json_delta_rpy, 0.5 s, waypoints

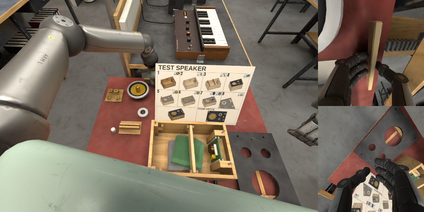R 394 -399 1045, 0 1 -100, -86 51 0, 11, tips 0 -11 145, 23 18 146, 0 18 147, -23 18 146. L 693 154 833, 28 -11 -95, 95 18 26, 15, tips 0 17 144, 23 -14 147, 0 -15 146, -23 -13 146. Base. Camera 122 14 1471, 52 12 -85, 23 -97 0

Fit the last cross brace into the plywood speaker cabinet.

{"right": {"position": {"x": 0.0, "y": 0.1, "z": 0.0}, "thumb": {"thumb_x": 0.0, "thumb_y": 0.1, "thumb_z": 0.1}, "index": {"index_x": 0.0, "index_y": 0.6, "index_z": -0.4}, "middle": {"middle_x": 0.0, "middle_y": 0.1, "middle_z": -0.3}, "ring": {"ring_x": 0.0, "ring_y": 0.1, "ring_z": -0.4}}, "left": {"grip": 0.07, "thumb": {"thumb_x": 0.0, "thumb_y": 0.6, "thumb_z": 0.0}, "index": {"index_x": 0.0, "index_y": 0.3, "index_z": 0.5}, "middle": {"middle_x": 0.0, "middle_y": 6.2, "middle_z": 0.1}, "ring": {"ring_x": 0.0, "ring_y": 1.0, "ring_z": 0.1}}}
